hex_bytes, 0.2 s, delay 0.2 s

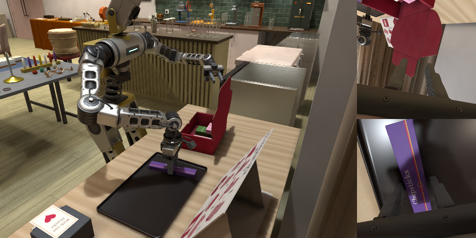R -21 638 844, 0 100 0, -30 0 -95, 48. L 211 428 1319, 16 28 -95, 99 0 16, 33. Base. Camera 1445, 0 45 89, 100 0 0

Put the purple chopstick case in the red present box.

80080080080080080099C800800800800800800B2C800800800
